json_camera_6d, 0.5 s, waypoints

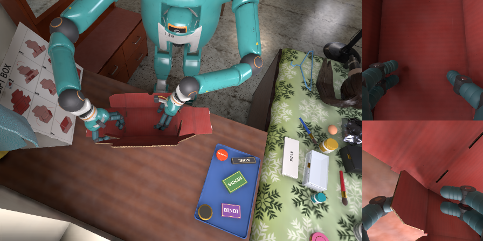R -269 49 829, 30 48 83, 67 -72 18, 45, tips 0 -32 130, 12 30 131, -12 30 131. L -97 -9 898, -53 48 69, -1 -83 56, 69, tips 0 44 145, 12 -43 147, -12 -43 146. Base. Camera 796, 6 -51 -86
{"right": {"position": [-0.269, 0.049, 0.829], "rotation": [-0.683, -0.500, 0.532, 0.667, -0.724, 0.176], "gripper": 0.045, "thumb": [0.000, -0.032, 0.130], "index": [0.012, 0.030, 0.131], "middle": [-0.012, 0.030, 0.131]}, "left": {"position": [-0.097, -0.009, 0.898], "rotation": [-0.845, -0.294, -0.447, -0.011, -0.826, 0.564], "gripper": 0.069, "thumb": [0.000, 0.044, 0.145], "index": [0.012, -0.043, 0.147], "middle": [-0.012, -0.043, 0.146]}, "base": [0.000, 0.000, 0.000]}

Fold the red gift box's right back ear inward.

{"right": {"position": [-0.234, 0.013, 0.838], "rotation": [-0.431, -0.706, 0.562, 0.847, -0.531, -0.018], "gripper": 0.044, "thumb": [0.000, -0.032, 0.130], "index": [0.012, 0.030, 0.131], "middle": [-0.012, 0.030, 0.131]}, "left": {"position": [-0.096, -0.003, 0.909], "rotation": [-0.849, -0.283, -0.446, -0.005, -0.841, 0.542], "gripper": 0.074, "thumb": [0.000, 0.045, 0.146], "index": [0.012, -0.043, 0.147], "middle": [-0.012, -0.049, 0.147]}, "base": [0.000, 0.000, 0.000]}
